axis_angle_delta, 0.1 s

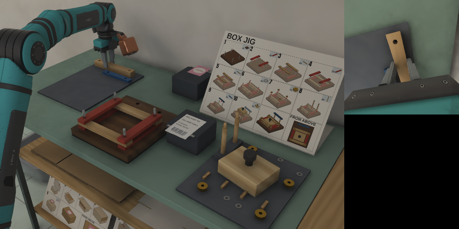R 945 193 33, 0 0 -100, 99 -14 0, 29. Base. Camera -252 -759 730, 74 40 -54, 47 -88 -1

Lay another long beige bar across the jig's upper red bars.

position: -0.1 -0.1 1.3; rotation: -0.37 -0.69 -0.62 0.1; gripper: 1.9
base: 0.0 0.0 0.0
